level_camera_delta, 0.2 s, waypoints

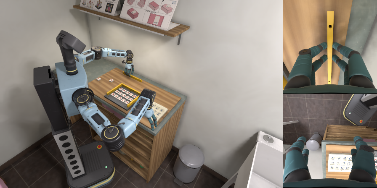R 67 804 694, 0 100 0, -83 0 55, 112, tips 19 -66 131, 19 66 131, -19 66 131, -19 -66 131. L -76 928 1431, 0 100 0, 59 0 81, 9, tips 19 13 131, 19 -13 132, -19 -13 132, -19 12 132. Base. Camera 967, 3 64 77, 100 -5 0

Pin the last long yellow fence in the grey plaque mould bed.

R500500500t500500500i500500500m500500500r500500500 L500496500500500500491t500491495i500517492m500517492r500482491 B500500500
